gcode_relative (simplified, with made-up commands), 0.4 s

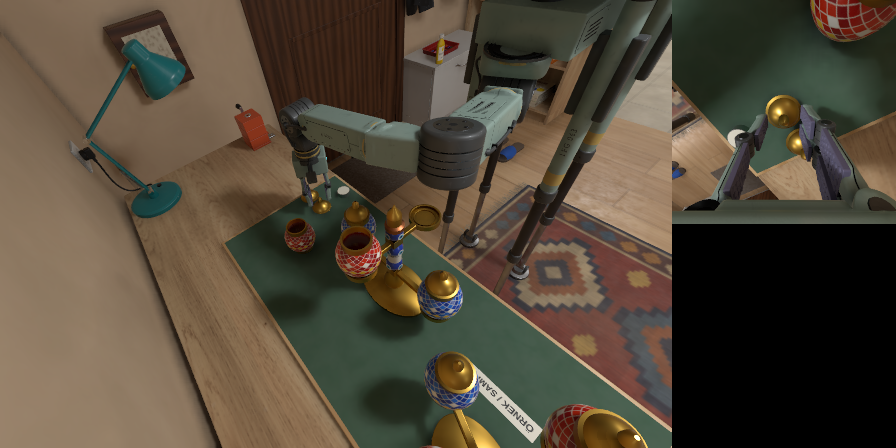R 621 -264 66, 0 0 -100, 84 -54 0, 41. Base. Camera 926 312 664, -34 -57 -75, -76 63 -14

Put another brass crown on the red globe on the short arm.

G91 G1 X0.1 Y0.0 Z-5.7 A0.0 B0.0 C0.0 S27.1
